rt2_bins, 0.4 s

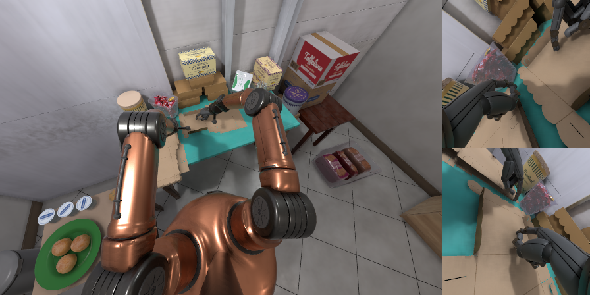R 646 -159 2, 5 6 -100, 73 68 8, 0, tips 27 66 79, 25 94 101, 4 34 54, -8 32 49. L 647 23 8, 14 -1 -99, -99 4 -14, 0, tips 28 -66 79, 24 -92 102, 4 -34 54, -8 -32 49. Camera 41 -25 714, 47 -19 -86, -37 -93 0

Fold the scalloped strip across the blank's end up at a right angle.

0 128 128 128 128 128 128 255 128 128 128 128 128 129 128 128 128 128 128 128 128 128 118 128 128 128 255 128 128 128 128 128 128 128 128 128 128 128 128
